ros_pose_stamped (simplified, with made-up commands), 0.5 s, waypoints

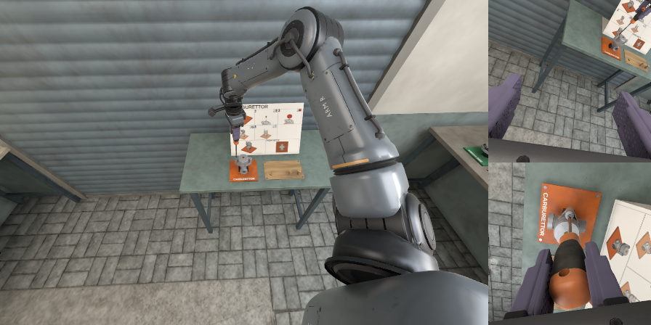R 484 -605 291, 0 0 -100, 73 -68 0, 33. L 546 244 499, 24 -82 -53, -85 -44 30, 94. Base. Head -65 52. Camera 191 -68 862, 26 -56 -79, -91 -42 0
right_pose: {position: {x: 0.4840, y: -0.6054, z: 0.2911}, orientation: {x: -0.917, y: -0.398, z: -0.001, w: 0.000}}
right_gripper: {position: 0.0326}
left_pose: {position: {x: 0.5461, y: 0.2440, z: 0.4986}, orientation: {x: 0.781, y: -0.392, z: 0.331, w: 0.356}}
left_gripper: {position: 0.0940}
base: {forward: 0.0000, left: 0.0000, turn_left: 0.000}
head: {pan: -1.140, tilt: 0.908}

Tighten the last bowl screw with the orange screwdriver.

right_pose: {position: {x: 0.4839, y: -0.6053, z: 0.2840}, orientation: {x: -0.954, y: -0.301, z: -0.001, w: 0.000}}
right_gripper: {position: 0.0234}
left_pose: {position: {x: 0.5463, y: 0.2440, z: 0.4986}, orientation: {x: 0.781, y: -0.392, z: 0.331, w: 0.356}}
base: {forward: 0.0001, left: 0.0001, turn_left: 0.000}
head: {pan: -1.138, tilt: 0.908}
